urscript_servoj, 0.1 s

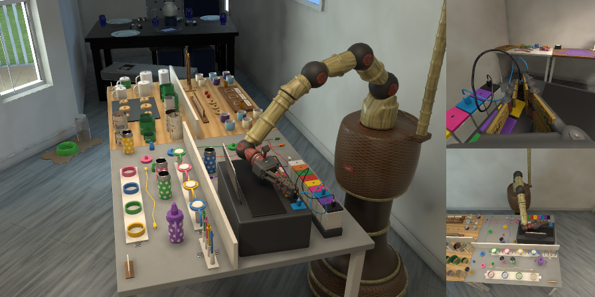R joints 10 46 45 46 73 90 41, 708 148 202, -4 98 -20, 100 4 1, 11. Torso joints 290. Base. Camera 1691 1145 1102, -50 -73 -47, -82 57 -1
servoj([0.1759, 0.8040, 0.7829, 0.8000, 1.2765, 1.5700, 0.7185])
rq_move(233)
set_torso([0.290])
set_base([0.000, 0.000, 0.0000])

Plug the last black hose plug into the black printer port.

servoj([0.1719, 0.8200, 0.7825, 0.7940, 1.2593, 1.5438, 0.7208])
rq_move(255)
set_base([0.000, 0.000, 0.0002])
